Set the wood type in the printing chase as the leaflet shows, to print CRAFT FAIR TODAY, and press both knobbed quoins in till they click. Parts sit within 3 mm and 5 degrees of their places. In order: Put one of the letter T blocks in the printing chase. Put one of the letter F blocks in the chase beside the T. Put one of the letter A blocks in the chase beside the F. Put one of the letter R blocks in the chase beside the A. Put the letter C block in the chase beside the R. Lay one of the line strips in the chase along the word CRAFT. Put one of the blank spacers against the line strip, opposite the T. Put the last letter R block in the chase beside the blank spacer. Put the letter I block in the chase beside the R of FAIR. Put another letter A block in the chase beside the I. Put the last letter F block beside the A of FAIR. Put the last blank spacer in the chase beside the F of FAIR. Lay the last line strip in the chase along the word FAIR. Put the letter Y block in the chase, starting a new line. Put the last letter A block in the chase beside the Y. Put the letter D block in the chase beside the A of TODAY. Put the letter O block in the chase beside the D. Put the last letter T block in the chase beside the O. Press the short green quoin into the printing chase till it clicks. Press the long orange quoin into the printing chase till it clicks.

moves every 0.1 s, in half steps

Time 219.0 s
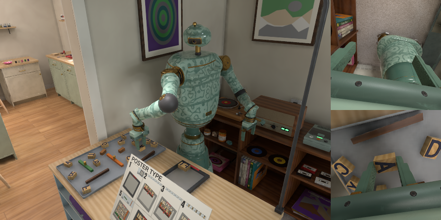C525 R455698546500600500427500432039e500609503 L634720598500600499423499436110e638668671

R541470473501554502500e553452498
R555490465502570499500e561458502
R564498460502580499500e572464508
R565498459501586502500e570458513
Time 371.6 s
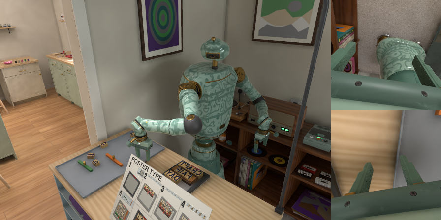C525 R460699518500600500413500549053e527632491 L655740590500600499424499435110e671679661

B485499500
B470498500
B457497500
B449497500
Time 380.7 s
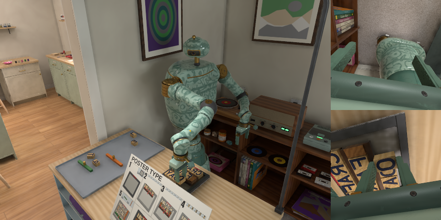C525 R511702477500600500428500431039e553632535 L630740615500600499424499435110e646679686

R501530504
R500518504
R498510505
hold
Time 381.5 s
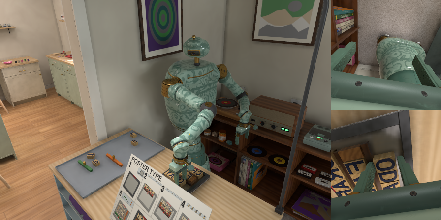C525 R511706478500600500428500431044e553636535 L630740615500600499424499435110e646679686

hold
hold
hold
R498482501
R494464502
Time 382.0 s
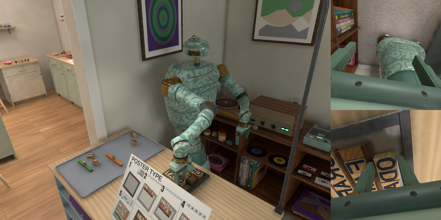C525 R511705478500600500428500431044e553635535 L630740615500600499424499435110e646679686

R478462511500502500500e500468494
R459470521500506500509
R431484533500512500500
R410494544500516500500
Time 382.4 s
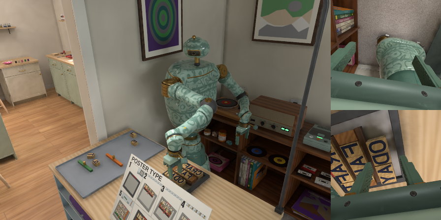C525 R502698482500600500424500434053e552629534 L630740615500600499424499435110e647679686

R397500549502518499500
R394500552502520499500e452492465
R390500554500520500500
R388500555500520500500
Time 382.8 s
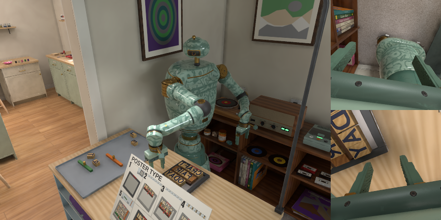C525 R478698493501600499416500446053e541628526 L630740615500600499424499435110e647679686

R390500554501518502500
R390500554501518502500
R390500554500520500500
R390500554500520500500e404496473
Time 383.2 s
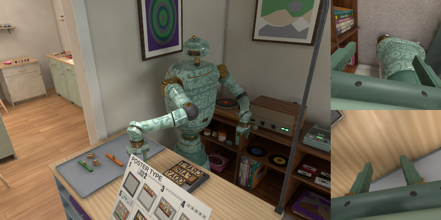C525 R454699506500600499409500459053e524629519 L630740615500600499424499435110e647679686

R390498554501520502500
R390498554501520502500
R390500554500518500500
R390500554500518500500
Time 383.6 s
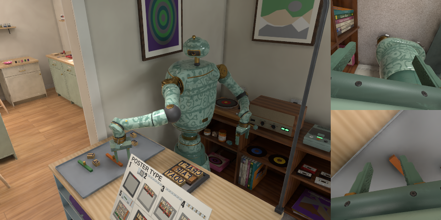C525 R429698518501600500404501473053e500629516 L630740615500600499424499435110e646679686

R389500552501520502500
R389500552501520502500
R388500555498520501500
R389500552498520501500
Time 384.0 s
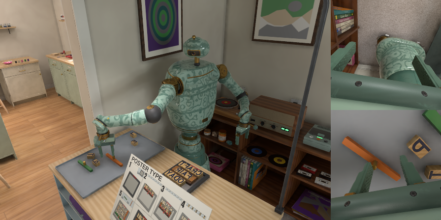C525 R405699530501600500401501488053e475631521 L630740615500600499424499435110e646679686

R391500551499518503500
R399500548499518503500
R418500537499514503500
R441500525501510502500
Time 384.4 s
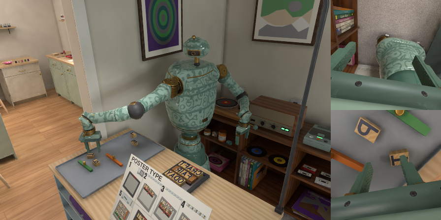C525 R383699540501600500400501501053e454630533 L630739615500600499424499435110e646679686

R468500512501506502500
R486500503
R496500500
hold
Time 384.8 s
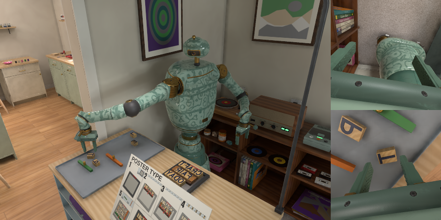C525 R379699542500600500400500503053e449629536 L630740615500600499424499435110e646679686

R500500500
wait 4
R502500499
hold
hold
hold
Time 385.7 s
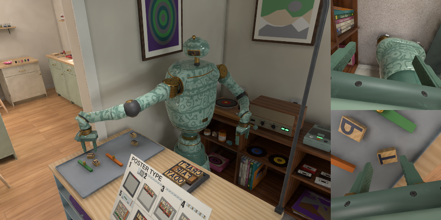C525 R379699542500600500400500503053e450629536 L630739615500600499424499436110e646679686

R497512499
R495526498
R496530500
R498528501
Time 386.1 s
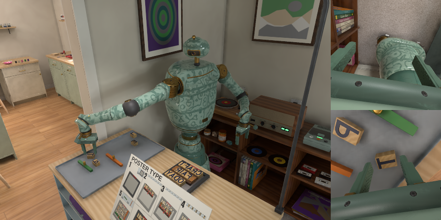C525 R378704542500600500400500503053e448629538 L630739615500600499424499436110e646679686

R500518500
hold
R500500500
R500500500500500500477
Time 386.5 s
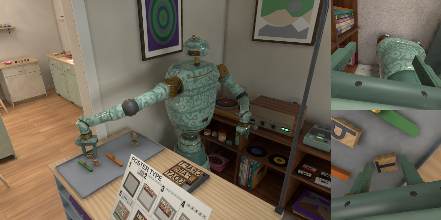C525 R378706542500600500400500503053e447629538 L630739615500600499424499435110e646679686

hold
hold
hold
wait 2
R501476502
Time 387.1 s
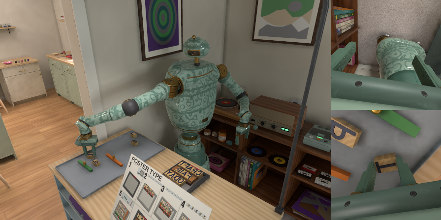C525 R378706542500600500400500503039e447629538 L630739615500600499424499435110e646679686

R504454500
R522448491500496500500
R544452481500492500500
R572470463499488498500
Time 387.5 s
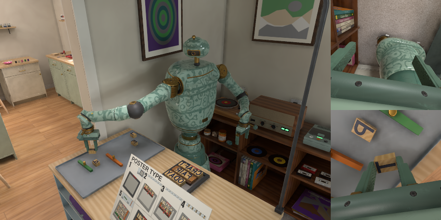C525 R385695539499600500400499499039e455630532 L630739615500600499424499435110e646679686

R595490452499484498500
R608498447501482497500
R615500442501480497500
R617500441502480499500
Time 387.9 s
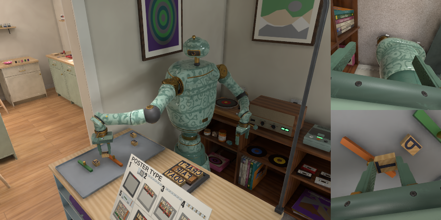C525 R408695526499600500401499486039e477631520 L630739615500600499424499435110e646679686

R619500442502480499500
R619498442501480497500
R618498441499480498500
R617500441499482498500
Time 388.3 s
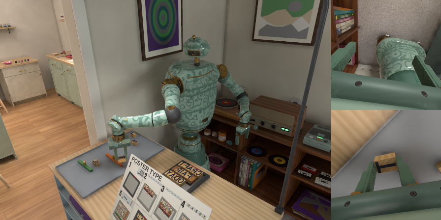C525 R434695513499600499404499471039e504631516 L630739615500600499424499435110e646679686

R617500443501480497500
R617500443501480497500
R615500442500480500500
R615498442500480500500
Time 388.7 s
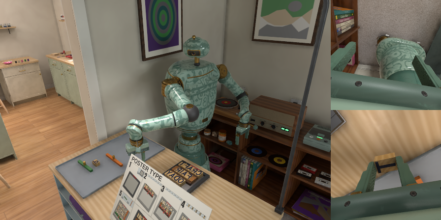C525 R460695500499600500410499457039e527631520 L630740615500600499424499435110e646679686

R615498442499482498500e580494533
R615500442499482498500e571494534
R613500443500480500500
R615498442500480500500
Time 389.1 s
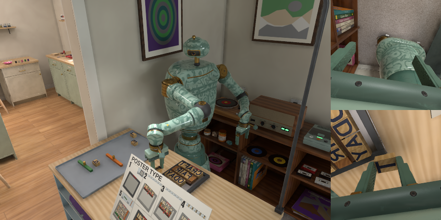C525 R485695487499600500417500445039e543631528 L630740615500600499424499436110e646679686

R615500442499482498500
R611506444499482498500
R604514446497482499500
R584516456497486499500
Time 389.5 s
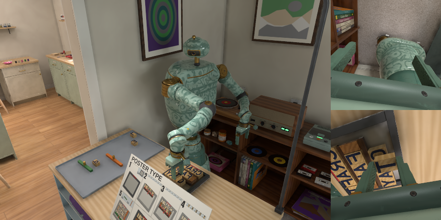C525 R509697475499600500425500434039e551634534 L630740615500600499424499435110e646679686

R559512468499490498500e504504505
R532508483499494498500
R512502493
hold
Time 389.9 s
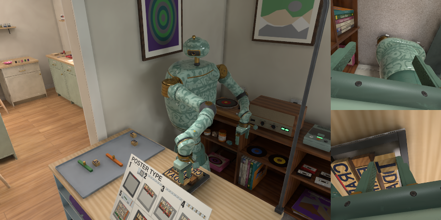C525 R516698472500600500427500431039e552635534 L630740615500600499424499436110e646679686

hold
R498500501
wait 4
R498498501
hold
hold
R498500501
hold
R500506500
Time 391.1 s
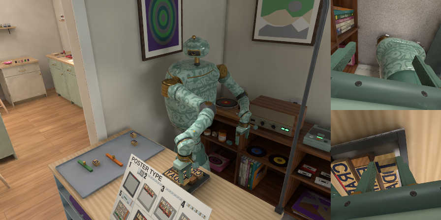C525 R516698472500600500427500431039e552635534 L630740615500600499424499436110e646679686

R504518500
R506528500
R503528501
R500524504
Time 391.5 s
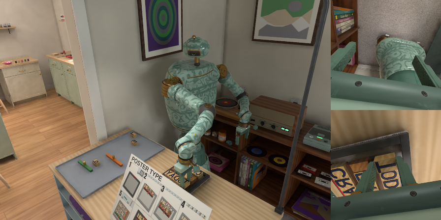C525 R516704472500600500427500431039e551638535 L630740615500600499424499435110e646679686

R498514505
R498506505
R499504503
R501502502500498500510
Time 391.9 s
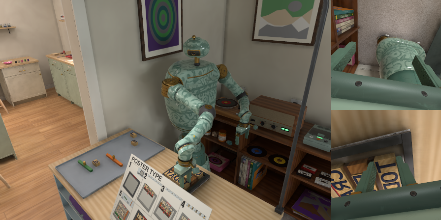C525 R516706472500600500427500431039e551640535 L630740615500600499424499435110e646679686

R500500500500498500505
hold
hold
hold
hold
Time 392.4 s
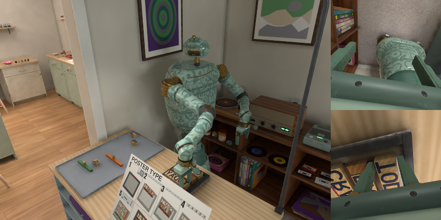C525 R516706472500600500428500431044e551640535 L630740615500600499424499435110e646679686

R498482501
R494464502
R478462509500494500500
R455470516500484500483
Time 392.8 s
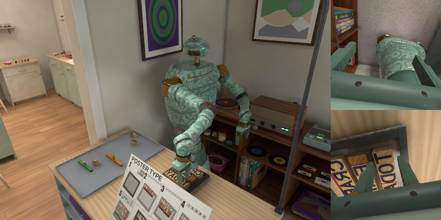C525 R513700474500600500431500428043e552636535 L630740615500600499424499435110e646679686

R428484524500476500500
R405494533500470500500e473478476
R392500538502464499500e462478470
R386500538502460499500e452480465
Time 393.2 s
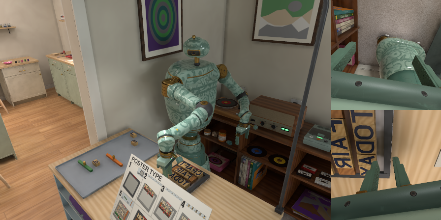C525 R491699481501600500450500413027e546632530 L630740615500600499424499436110e646679686

R382500540500460500500e442482462
R381498540500460500500e434482464
R383498542500460500500e426484465
R382500540501460502500e420484467
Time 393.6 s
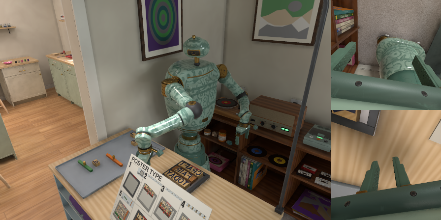C525 R465699490501600500479500402027e531627521 L630740615500600499424499436110e646679686

R384500539501462502500
R384498539500462500500
R382498540498460501500
R382500540498460501500
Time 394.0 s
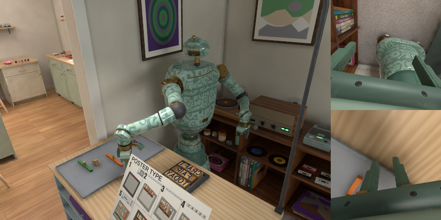C525 R439699499501600500509500400027e510624516 L630739615500600499424499435110e647679686

R382500540498460501500
R382498538498460501500
R382498538498462501500
R382498538499462503500
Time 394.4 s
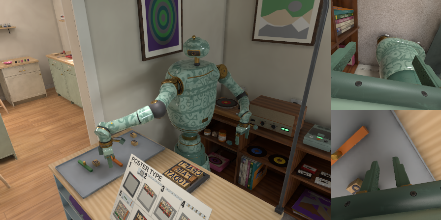C525 R413699508501600500538500407027e485623517 L630740615500600499424499435110e647679686

R380498539499460503500
R382500538498460501500
R384500537498462501500
R389500535499464503500
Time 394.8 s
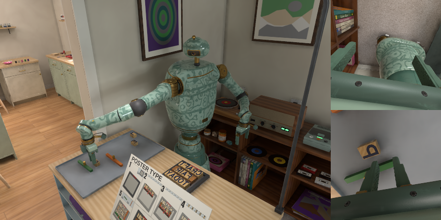C525 R388699516501600501563500423027e459625528 L630739615500600499424499435110e647679686

R411502526499470503500
R438500518499480503500
R464496508497490503500
R481496501497496503500
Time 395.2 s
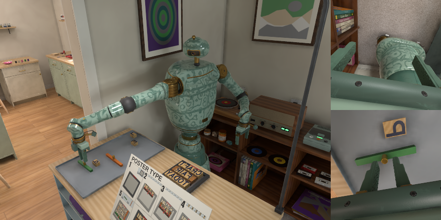C525 R376699520500600500573500432027e443626542 L630739615500600499424499435110e647679686

R493498498498498501500
hold
hold
hold
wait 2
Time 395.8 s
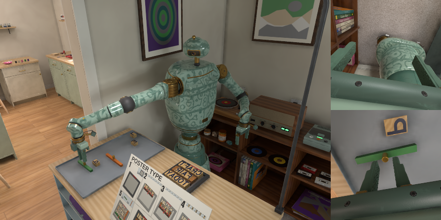C525 R376699520500600500574500432027e442627544 L630740615500600499424499435110e647679686

R502500499
hold
hold
hold
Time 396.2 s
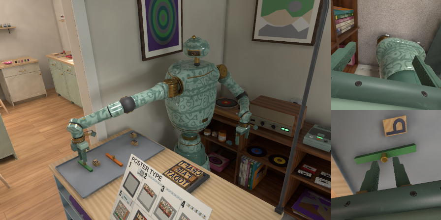C525 R376699520500600500574500432027e442627543 L630740615500600499424499435110e647679686

R505518507
R509536512
R505536507
R499528503
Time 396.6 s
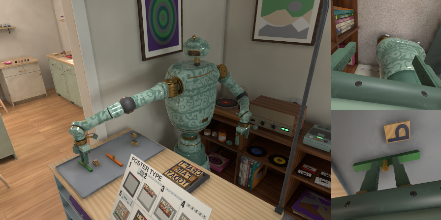C525 R377705522500600500573500432027e442627544 L630740615500600499424499436110e647679686

R500516500
R500506500
hold
hold
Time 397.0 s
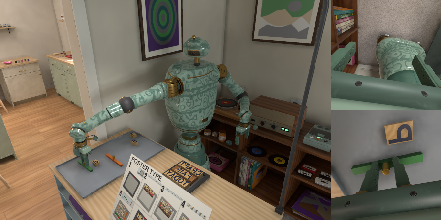C525 R377707522500600500573500432027e441628545 L630740615500600499424499436110e647679686

R500502500
R500502500500498500480
hold
hold
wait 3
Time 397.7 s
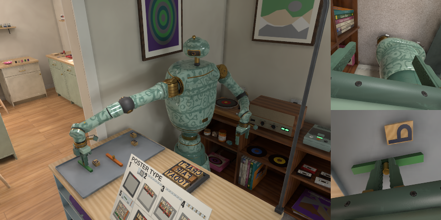C525 R377707522500600500574500433013e441628545 L630740615500600499424499435110e647679686

R501480502
R501458502
R501446502e520484475
R501448502
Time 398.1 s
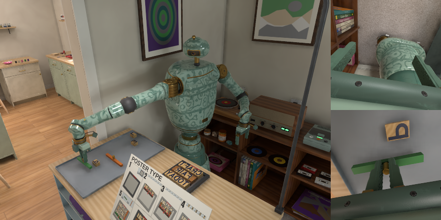C525 R377700521500600500574500433013e444626541 L630739615500600499424499436110e646679686

R499468503
hold
hold
hold
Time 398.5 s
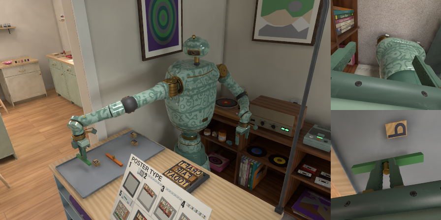C525 R377696522500600500574500433013e445625540 L630740615500600499424499436110e646679686

hold
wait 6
Re495488504 Le500502500
R498496501
Re495490504
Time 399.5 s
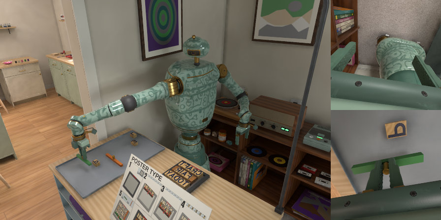C525 R377696522500600500574500433013e445623541 L630740615500600499424499436110e646679686

hold
R500498500e497488503 Le498500501
Re495488504 Le500504500
hold
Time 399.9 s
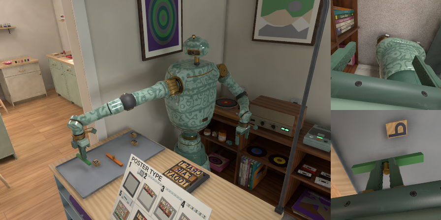C525 R377696522500600500574500433013e444621542 L630740615500600499424499436110e646679686

Re497492503 Le500502500
R498496501
Re496490506 Le500502500
hold
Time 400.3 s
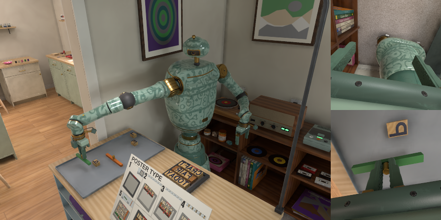C525 R377696522500600500574500433013e443620543 L630739615500600499424499436110e646679686

R500498500500502500500
hold
hold
R526500490498518501500
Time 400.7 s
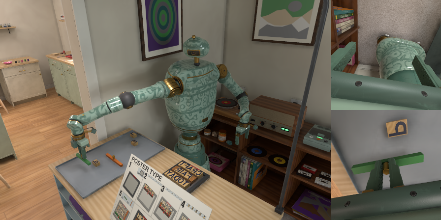C525 R377696522500600500574500432013e443620543 L630739615500600499424499436110e646679686

R555498481498540501500
R584496467499560498500
R605498461501574497500
R616498457501582497500
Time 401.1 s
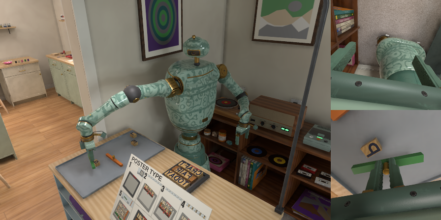C525 R393696516499600499539499408013e455606534 L630739615500600499424499435110e646679686

R617498458501584497500
R615498459501584497500
R615500459501582497500
R615500459501582497500
